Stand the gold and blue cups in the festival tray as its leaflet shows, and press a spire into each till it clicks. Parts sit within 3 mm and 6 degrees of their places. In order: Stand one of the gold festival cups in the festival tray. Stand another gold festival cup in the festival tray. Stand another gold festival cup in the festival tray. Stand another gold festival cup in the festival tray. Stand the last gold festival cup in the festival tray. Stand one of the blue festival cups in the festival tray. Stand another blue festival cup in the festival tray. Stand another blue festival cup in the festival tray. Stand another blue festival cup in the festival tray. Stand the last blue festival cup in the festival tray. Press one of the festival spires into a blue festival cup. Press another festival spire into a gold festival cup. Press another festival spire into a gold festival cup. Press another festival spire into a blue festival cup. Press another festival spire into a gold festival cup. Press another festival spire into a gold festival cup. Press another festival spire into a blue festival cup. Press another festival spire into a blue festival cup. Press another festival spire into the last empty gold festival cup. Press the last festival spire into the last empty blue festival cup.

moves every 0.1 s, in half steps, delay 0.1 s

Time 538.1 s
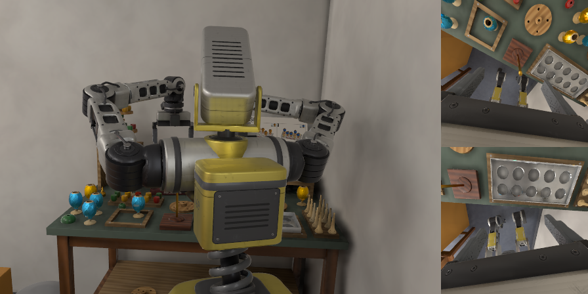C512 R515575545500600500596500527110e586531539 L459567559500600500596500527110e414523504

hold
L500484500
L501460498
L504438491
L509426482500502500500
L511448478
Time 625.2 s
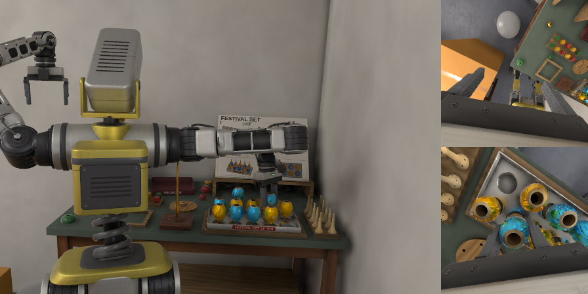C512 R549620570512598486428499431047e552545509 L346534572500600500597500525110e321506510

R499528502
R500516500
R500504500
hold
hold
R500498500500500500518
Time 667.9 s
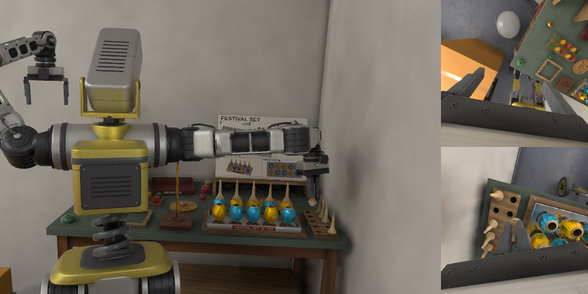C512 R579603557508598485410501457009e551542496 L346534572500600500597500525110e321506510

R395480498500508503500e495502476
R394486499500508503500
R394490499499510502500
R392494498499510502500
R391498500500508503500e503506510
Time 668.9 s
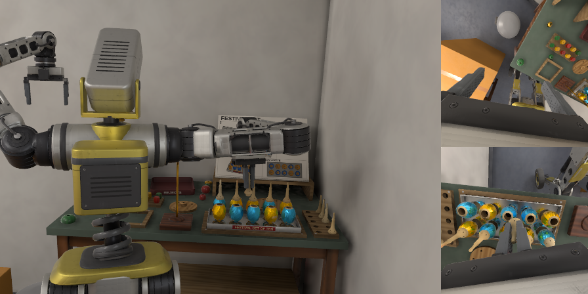C512 R521599556506598484404501472009e552543503 L346534572500600500597500525110e321506510

R407512499502508501500
R431518499
R456520500499504502500
R478512499
R494504501
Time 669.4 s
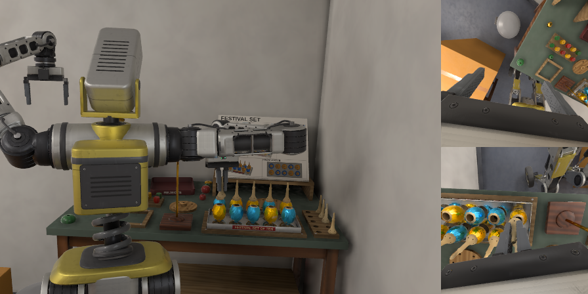C512 R502603555504599483403500477009e552546516 L346534573500600500597500525110e321506510

hold
hold
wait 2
R501514498
R501528498502500501500
R500528500
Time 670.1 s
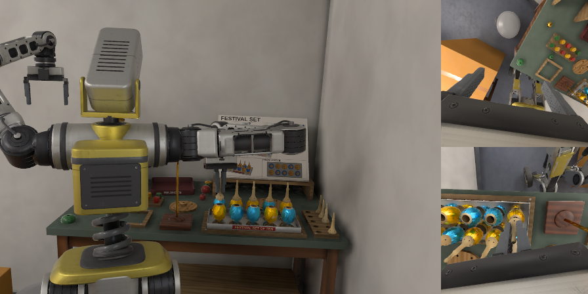C512 R502605555504599483403500477009e552546515 L346534572500600500597500525110e321506510

R500520500
R500516500
R500516500
R500516500
R500518500
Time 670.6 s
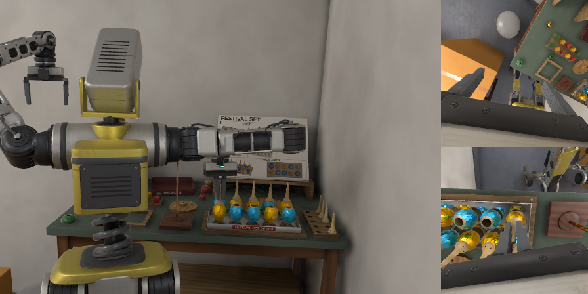C512 R502610555504599484403500477009e552545516 L345534572500600500597500525110e321506510

R501512498500500500500
R501502498
hold
hold
hold
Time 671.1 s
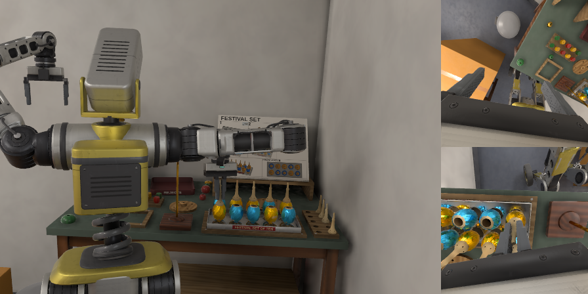C512 R502610555504599485403500477009e552545515 L345534572500600500597500525110e321506510

hold
R500500500500500500517
R500492500
R500470500
R503444500
R508420499
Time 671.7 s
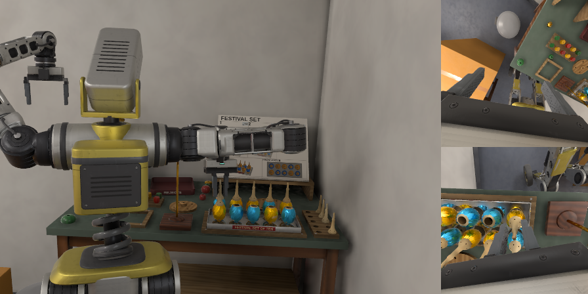C512 R502603555504599485403500477026e552545514 L346534573500600500597500525110e321506510

R520408497500496500500e499510487
R548420495500492500500e501498458
R578438492502488501500e493470425
R597460489503486502500e483452405
R603476488503484502500e474444407
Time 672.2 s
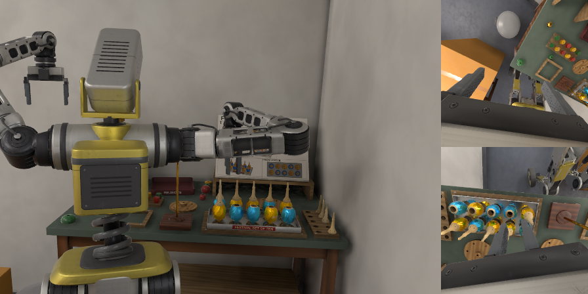C512 R518584554503599487405499469026e551540499 L346534572500600500597500525110e321506510

R606488491503484502500e472454423
R608494492504484501500
R606500491506482502500
R607506489506482502500
R607510489504484501500
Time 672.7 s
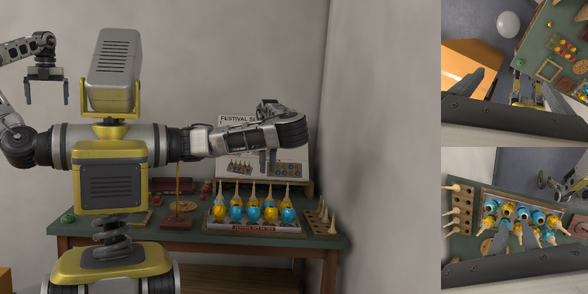C512 R547583551502600492411498455026e545535483 L346534572500600500597500525110e321506510

R605512492504484501500
R605518492504482501500e504518501
R603524491504482501500e508522509
R600532492504484501500e511522515
R599540493504484501500
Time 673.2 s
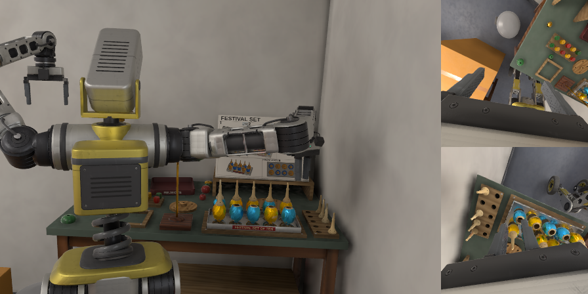C512 R576588548501600496419499442026e547539484 L346534572500600500597500525110e321506510

R592552496504484501500
R584564497503486502500
R571578498503488502500
R556590499503490500500
R536598502e508538523
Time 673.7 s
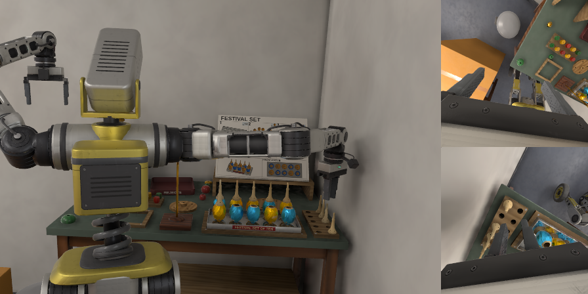C512 R598607546499600499426499432026e550546493 L346534572500600500597500525110e321506510

R520600503501496498500e509540524
R509586504e507532518
R500564503
R499538502
R499518502500500500474
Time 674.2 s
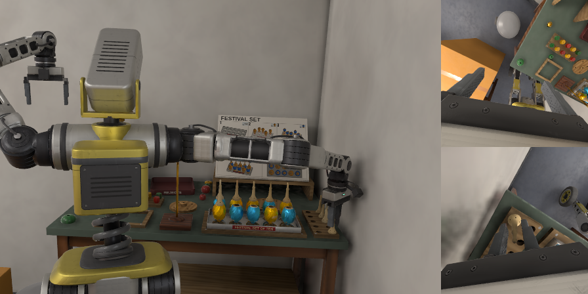C512 R601627546500600500428500431026e551553497 L346534572500600500597500525110e321506510

hold
R499502502
hold
hold
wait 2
R497474500
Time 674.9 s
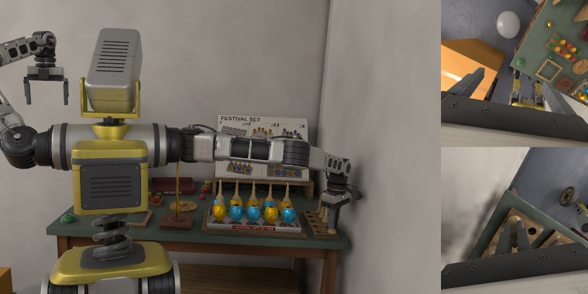C512 R601628546500600500428500431010e551554497 L346534572500600500597500525110e321506510

R492446501
R476426502
R458418504
R439426505e486476458
R424440509e487486461
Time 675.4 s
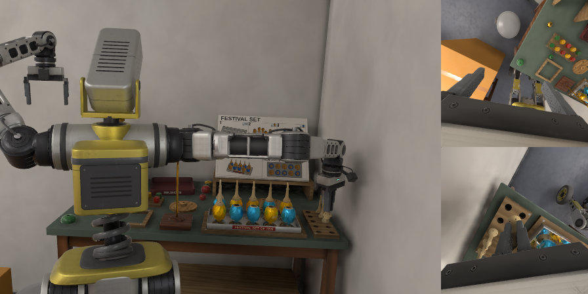C512 R592609547501600500428500431010e549546489 L346534572500600500597500525110e321506510

R413454511
R406468510
R402480512
R399488513
R399496513e493500485
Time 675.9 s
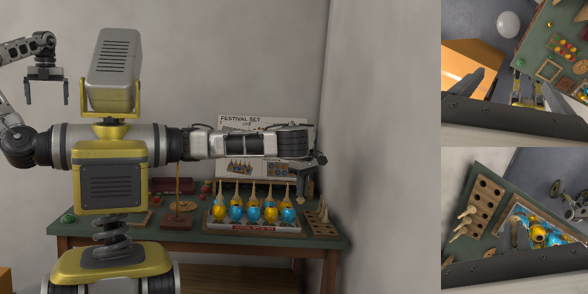C512 R566601550501600500428501431010e546541481 L346534572500600500597500525110e321506510

R399500513e498504493
R399500513
R399500513
R399502513e508502513
R399504513e512506524
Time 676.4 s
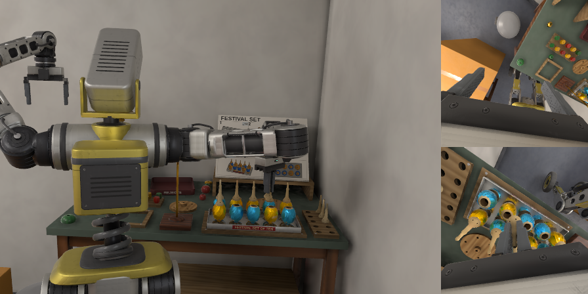C512 R538600553501600500428500431010e546541482 L346534572500600500597500525110e321506510

R405506512e515504531
R413506511e515502541
R435510507e513506537
R459512505e509504524
R480508503
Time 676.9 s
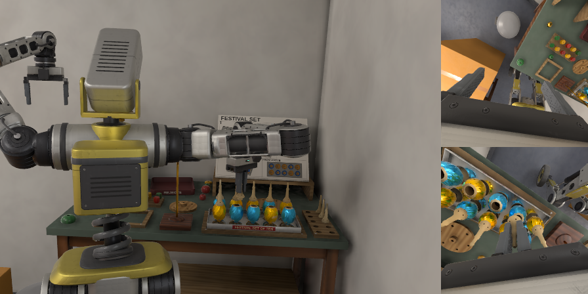C512 R519602556500600500428500431010e549542490 L346534573500600500597500525110e321506510

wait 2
R500500500
R500502500
R500514500502500501500
R500526500
R500526500502500501500
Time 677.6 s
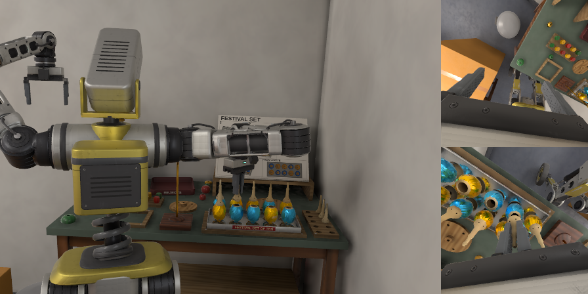C512 R517605556499600500427500431010e549542491 L346534572500600500597500525110e321506510

R500520500
R500516500
R500516500
R500516500
R500516500
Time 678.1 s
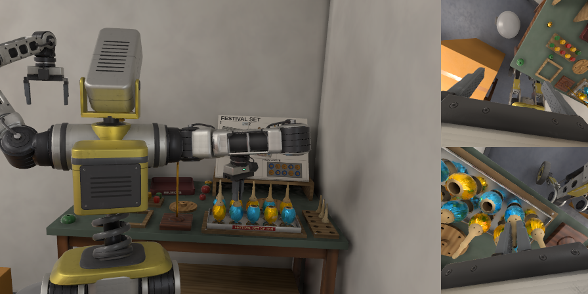C512 R517610556499600501427500431010e550542492 L345534572500600500597500525110e321506510

R500510500
R501502498
R501500498
hold
R500500500
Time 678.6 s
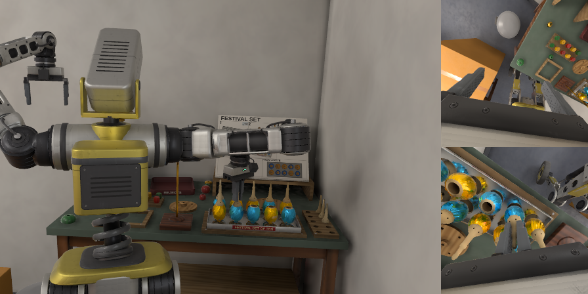C512 R517610556499600501427500431010e549542492 L346534572500600500597500525110e321506510

hold
R500500500500500500516
R500498500
R500492500
R500470500
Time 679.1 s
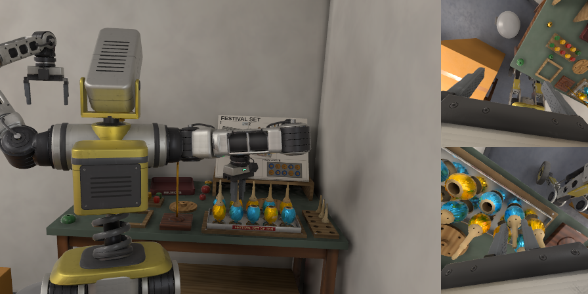C512 R517609556499600501427500431026e549541492 L346534572500600500597500525110e321506510

R502446501e498504493
R510422503e498508493
R522408504e498506496
R547414507e498500493
R572430510e498502496
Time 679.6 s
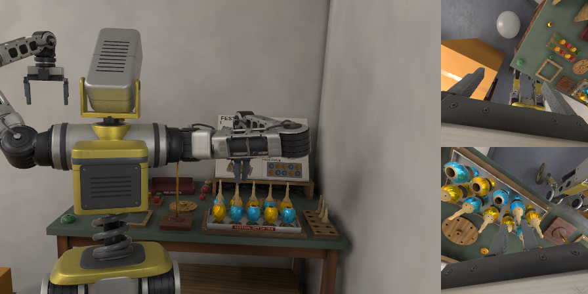C512 R523589557499600501428500431026e549542489 L346534572500600500597500525110e321506510

R592452513e498498496
R603472516498500499500e495474496
R604488517e496472502
R606498518e502488511
R609506518e506500519
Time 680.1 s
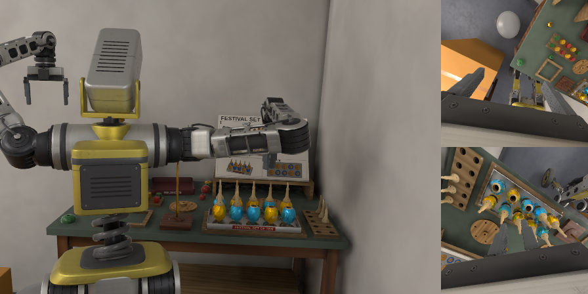C512 R550581561499600501427500431026e548539490 L345534572500600500597500525110e321506510

R610512516e509504529
R607518516
R604524517
R604534517
R601544517500500497500
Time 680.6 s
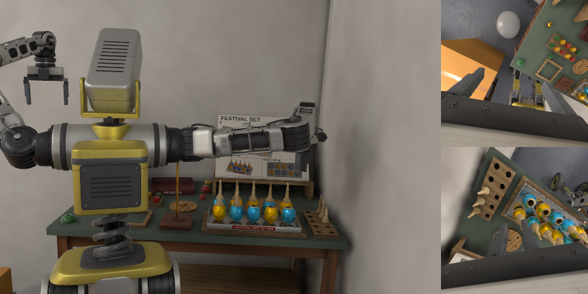C512 R579586565498600501427499431026e551540499 L346534572500600500597500525110e321506510

R593558516
R582570513
R567584510
R553596509
R535602506500500497500
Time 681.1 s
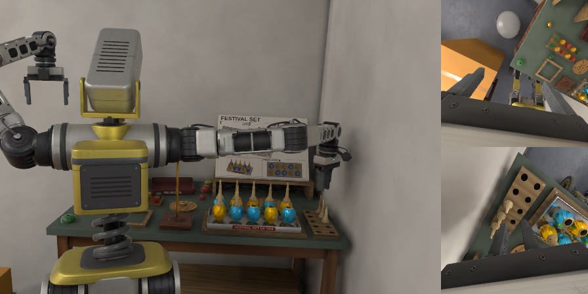C512 R599607569499600500427499431026e552546514 L346534572500600500597500525110e321506510

R518602503
R507588500
R503566500
R502538501
R500516500500500500474
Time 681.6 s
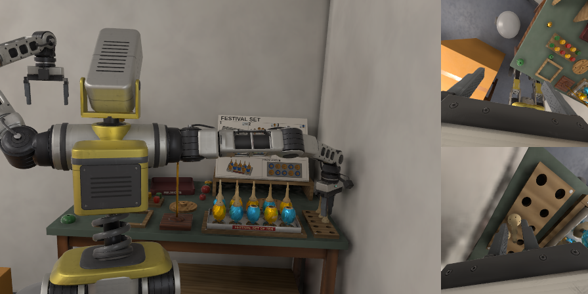C512 R602627569499600500427500431026e552550522 L346534573500600500597500525110e321506510

R501506498
R500504500
hold
hold
R496476499e503500480
R490448497
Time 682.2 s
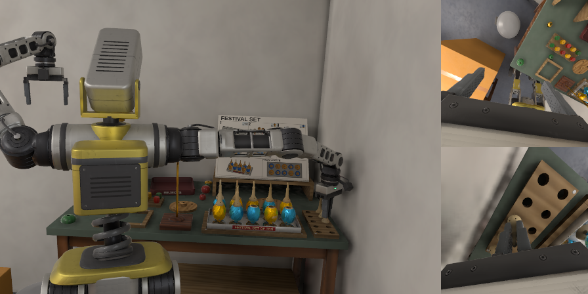C512 R601627569499600500427500431010e552550520 L346534572500600500597500525110e321506510

R475428494
R457420491
R439426488
R425440484
R416454483e490478436
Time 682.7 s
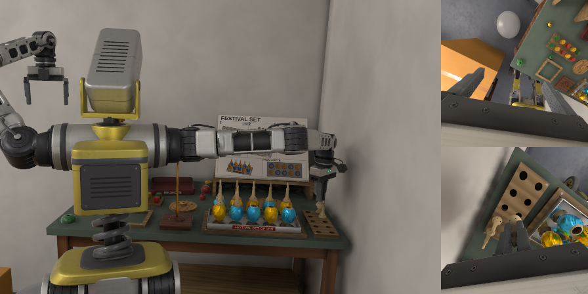C512 R590608567500600500427500431010e552543504 L346534572500600500597500525110e321506510

R410464484e490486443
R406474483e489490450
R401482482
R401486482
R401492482
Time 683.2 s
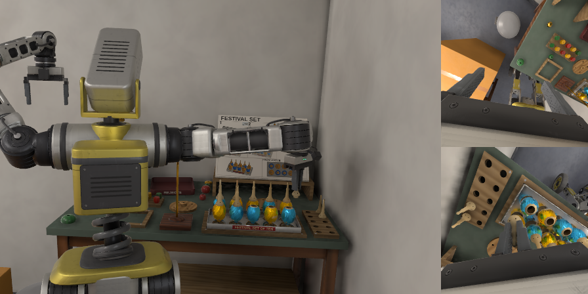C512 R565599562501600500427501431010e549539490 L346534572500600500597500525110e321506510

R401496482500500503500
R401498482e492500477
R406504483
R417510484
R442520487
